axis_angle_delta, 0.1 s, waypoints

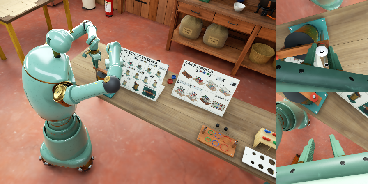R 426 -104 289, 0 0 -100, 100 -9 0, 40. L 345 107 217, 0 -1 -100, -22 98 -1, 28. Base. Camera 119 -1131 1290, 29 61 -74, 93 -37 7

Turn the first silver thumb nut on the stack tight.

right position: 0.1 0.1 0.0; rotation: -0.31 -0.12 0.94 0.1
left position: 0.3 0.1 0.1; rotation: 0.00 -0.01 -1.00 52.0; gripper: 0.0
base: 0.0 0.0 0.0
